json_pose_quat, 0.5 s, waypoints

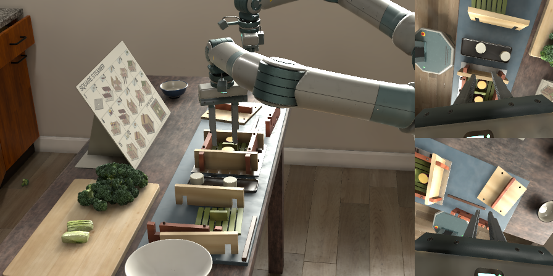R 633 -281 157, 0 0 -100, 22 -98 0, 24. L 652 87 121, 0 1 -100, 94 33 0, 46. Base. Camera 303 1793 976, 20 -88 -44, -98 -20 -5
{"right": {"position": [0.633, -0.281, 0.157], "rotation": [0.000, 0.994, 0.110, 0.001], "gripper": 0.024}, "left": {"position": [0.652, 0.087, 0.121], "rotation": [0.001, -0.577, -0.817, -0.003], "gripper": 0.046}, "base": [0.000, 0.000, 0.000]}

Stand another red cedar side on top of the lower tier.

{"right": {"position": [0.595, -0.268, 0.135], "rotation": [0.000, 0.912, 0.410, 0.001]}, "left": {"position": [0.647, 0.187, 0.151], "rotation": [0.001, -0.302, -0.953, -0.001]}}
